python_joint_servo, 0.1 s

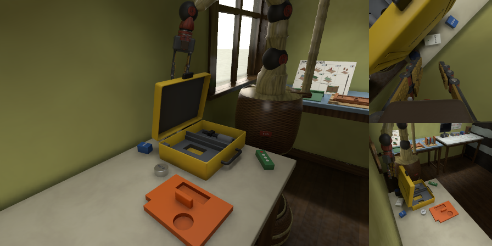R joints 49 3 20 102 0 44 -78, 395 -423 296, 12 -15 -98, 47 -86 19, 39. Torso joints 266. Base. Camera 1261 -68 454, -86 -33 -38, -35 94 -2
arm.servo_j([0.859, 0.057, 0.342, 1.774, -0.007, 0.774, -1.354])
arm.gripper.move(0.039)
torso.move(0.266)
base.move(0.000, 0.000, 0.000)

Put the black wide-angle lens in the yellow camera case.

arm.servo_j([0.904, 0.083, 0.373, 1.793, 0.067, 0.762, -1.674])
arm.gripper.move(0.074)
